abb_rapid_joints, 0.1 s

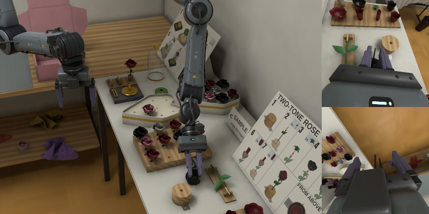R joints 13 -6 -46 96 16 -111 31, 388 54 261, 0 0 -100, 0 -100 0, 94. L joints 32 47 -93 59 24 -13 -91, 538 439 63, 80 3 -60, 4 -100 0, 23. Torso joints 633. Base. Camera 1568 247 1048, -82 6 -57, 7 100 1
T_ROB_R: MoveAbsJ [13.4,-6.1,-46.2,96.2,15.7,-110.6,31.5], vmax, fine, tool0;
T_ROB_R: g_MoveTo 94.0;
T_ROB_L: MoveAbsJ [31.8,47.5,-93.4,59.2,24.4,-13.4,-91.3], vmax, fine, tool0;
T_ROB_L: g_MoveTo 23.1;
Set_torso [633.0];
Set_base [0.0,0.0,0.0];

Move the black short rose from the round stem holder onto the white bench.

T_ROB_L: MoveAbsJ [31.2,44.9,-93.2,54.8,24.2,-11.7,-90.5], vmax, fine, tool0;
T_ROB_L: g_MoveTo 0.1;
Set_base [-0.2,-0.3,0.0];
